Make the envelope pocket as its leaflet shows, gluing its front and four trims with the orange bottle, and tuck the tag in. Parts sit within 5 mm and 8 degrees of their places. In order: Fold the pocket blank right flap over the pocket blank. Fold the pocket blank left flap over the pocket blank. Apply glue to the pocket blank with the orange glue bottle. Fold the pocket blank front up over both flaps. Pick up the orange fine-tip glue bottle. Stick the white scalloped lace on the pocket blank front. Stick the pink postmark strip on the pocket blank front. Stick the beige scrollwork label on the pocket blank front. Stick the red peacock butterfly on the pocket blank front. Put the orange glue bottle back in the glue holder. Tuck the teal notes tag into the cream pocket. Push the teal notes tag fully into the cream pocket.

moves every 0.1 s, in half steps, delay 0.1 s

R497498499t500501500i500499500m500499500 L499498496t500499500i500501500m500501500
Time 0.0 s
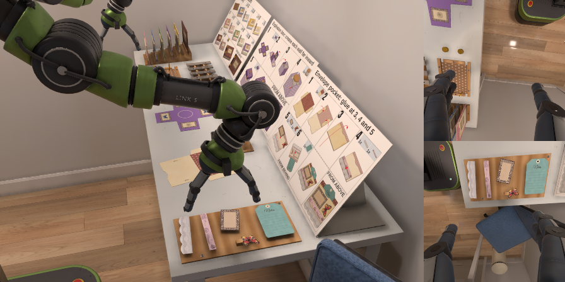C535 R503659417500600500597500524126t500425646i512574647m488574647e439573414 L409659628500600500403500476126t500575645i512426647m488426647e378582563

R501500525503490497500t500509500i500491500m500491500 L504500473500512494500t500491500i500509500m500509500
R510500567508476493500t500512500i500488500m500488500 L516500431497532488500t500488500i500512500m500512500
R507502605513464488500t500511499i500489499m500489499 L522502394495548483500t500489500i500511500m500511500
R500502623516456485500t500510499i500490499m500490499 L526502377493554481500t500489500i500511500m500511500
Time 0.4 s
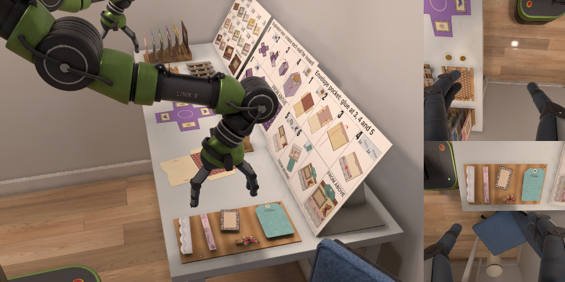C535 R505659427503600504594496535108t500437646i512562647m488562647e439573418 L412659619506600498401505490109t500564646i512438647m488438647e373589554

R483504625517454484500t500511500i500489500m500489500 L528502375491554482500t500489500i500511500m500511500
R470502624517450484500t500512500i500488500m500488500 L530502376489554483500t500489500i500511500m500511500
R456504621517450484500t500512500i500488500m500488500 L530504376486554482500t500489500i500511500m500511500
R446504618517450483500t500512500i500488500m500488500 L530504376488556481500t500489500i500511500m500511500
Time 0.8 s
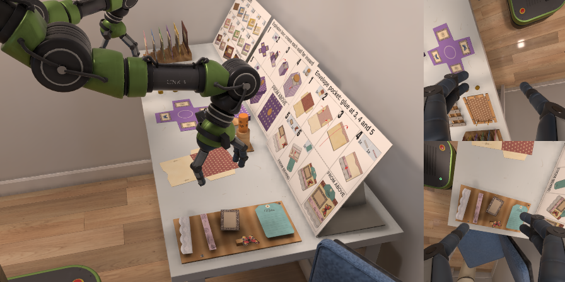C535 R501660449509598516578483560080t500451645i512548647m488548647e429580426 L418660597514598489404516523082t500550646i512451647m488451647e366597538

R438506613517450483500t500512500i500488500m500488500 L529504379488556481500t500489500i500511500m500511500
R432504609517450484500t500512500i500488500m500488500 L531504378490556480500t500489500i500511500m500511500
R425504603517450484500t500512500i500488500m500488500 L531504378490554480500t500489500i500512500m500512500
R417504600517452484500t500505500i500497500m500497500 L530504376489554478500t500488500i500512500m500512500
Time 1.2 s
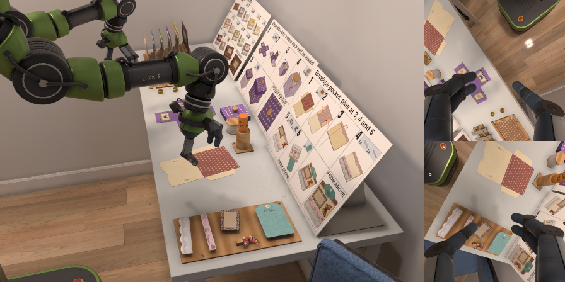C535 R490661469512595529555470578051t500465646i512534647m488534647e415589430 L424661575519595477419529552055t500537646i512464647m488464647e358601526

R409506590517454484500t500507498i500494499m500494499 L530504376489554478500t500496499i500503499m500503499
R400506583516456487500t500504500i500496500m500496500 L531504378490556480500t500487497i500510498m500510498
R393504573514458488500t500504500i500495500m500495500 L531504378490556480500t500496499i500503499m500503499
R386504565514460488500t500503500 L531504378490554480500t500489497i500509498m500509498
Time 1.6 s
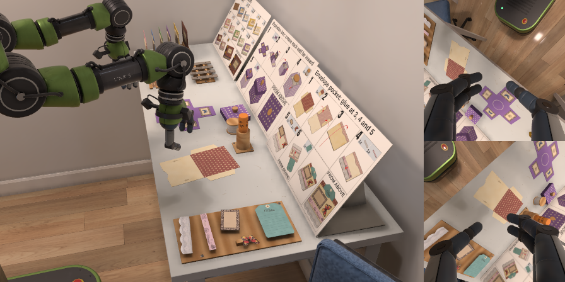C535 R473662485510591540529458586040t500471645i512528646m488528646e401595429 L430662554521591465445540573034t500525644i512474646m488474646e352602520

R408502545512470491500t500513497i500490498m500490498 L523502402491542484500t500502501i500499501m500499501
R445502524t500504499i500497499m500497499 L514500443494524490500t500495499i500504500m500504500
R481500507504494499500t500497501i500501500m500501500 Lt500505502i500498501m500498501
R496500501i500504501m500504501 Li500498501m500498501
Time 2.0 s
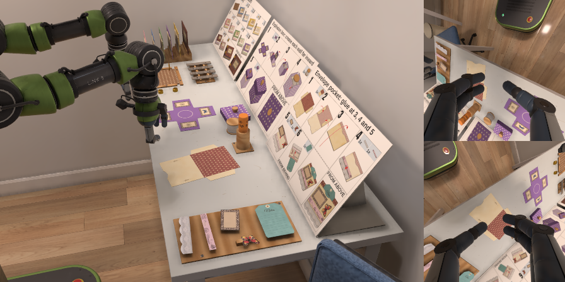C535 R461662491508588546516453587030t500477644i512524645m488524645e392598426 L433662541520589458463546580029t500523644i512476646m488476646e349602518

hold
L498498501500500500500
L497498499
hold
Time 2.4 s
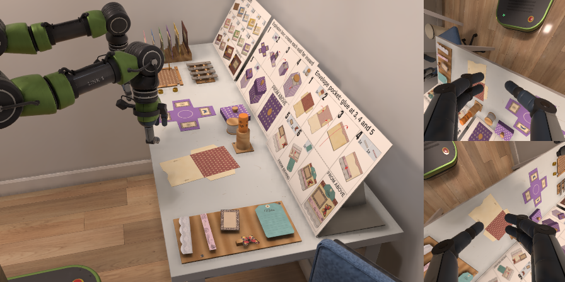C535 R461662491508588546516453587036t500473645i512526646m488526646e392599426 L434662541520588458463547580036t500527645i512474647m488474647e349602518

hold
hold
hold
hold
hold
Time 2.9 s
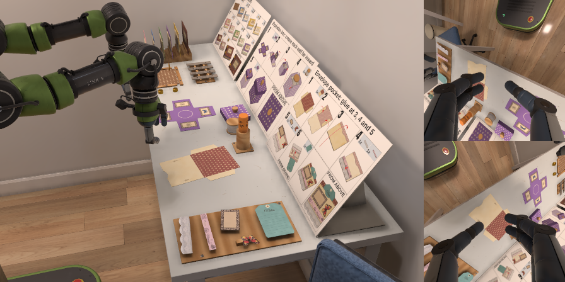C535 R461662491508588546516453587036t500473645i512526646m488526646e392599426 L434662541520588458463547580036t500527645i512474647m488474647e349602518

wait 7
R497498497
hold
hold
hold
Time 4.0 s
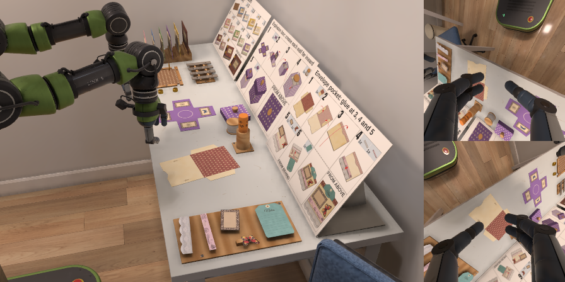C535 R461662491508588546516453587036t500473645i512526646m488526646e392599425 L434662541520588458463547580036t500527645i512474647m488474647e349602518

B501500500
B506499499
B516498499
L501498497 B528497498
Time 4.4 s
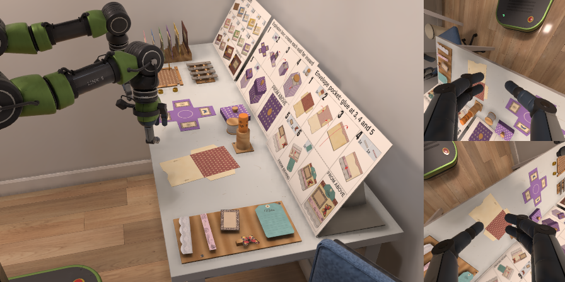C535 R462662491509588546516453587036t500473645i512526646m488526646e395599426 L436662541520588458463547580036t500527645i512474647m488474647e352602518

B538496497
B546495496
B551494496
B553494496
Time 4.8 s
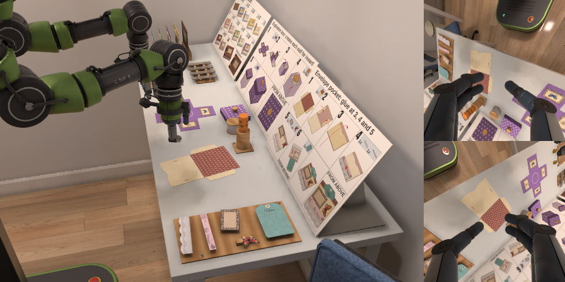C535 R482662492509588546517453587036t500473645i512526646m488526646e413599428 L456662543519588457464547581036t500527645i512474647m488474647e371602520

B552494496
B550495496
B545495496
B537496497
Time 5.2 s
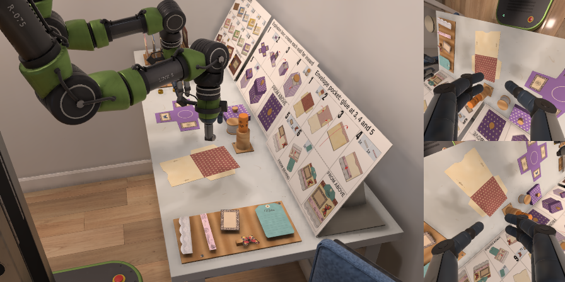C535 R504662493509588546518453586036t500473645i512526646m488526646e433599429 L478662544518588457465547581036t500527645i512474647m488474647e392602523

B527497498
B517498499
hold
hold
